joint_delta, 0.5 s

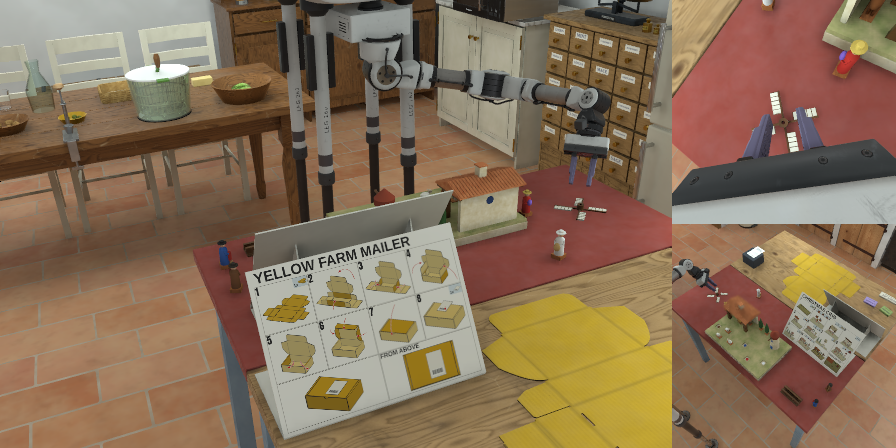R joints -77 77 80 72 75 76 57, 790 312 84, 38 -44 -81, -75 -67 1, 34. Torso joints 633. Base. Camera 2069 -923 847, -82 33 -46, 40 92 -5

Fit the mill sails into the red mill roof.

R515484509468511485525500 B500500500
